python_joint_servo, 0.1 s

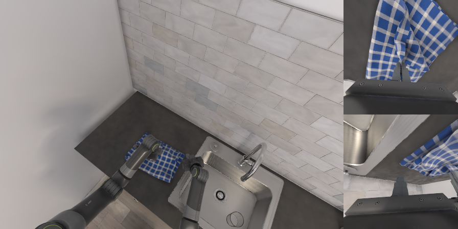R joints 47 -11 54 22 -58 -36, 720 67 255, 49 54 -68, -74 67 0, 0. L joints 37 10 77 14 -107 -56, 616 228 232, 10 -6 -99, 90 42 6, 2. Torso joints 845. Camera 313 -25 1267, 49 28 -83, 56 -83 6
right.servo_j([0.814, -0.199, 0.936, 0.377, -1.008, -0.624])
right.gripper.move(0.000)
left.servo_j([0.652, 0.170, 1.348, 0.253, -1.872, -0.985])
left.gripper.move(0.002)
torso.move(0.845)

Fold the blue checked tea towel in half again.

left.servo_j([0.648, 0.235, 1.388, 0.346, -1.845, -0.847])
left.gripper.move(0.005)
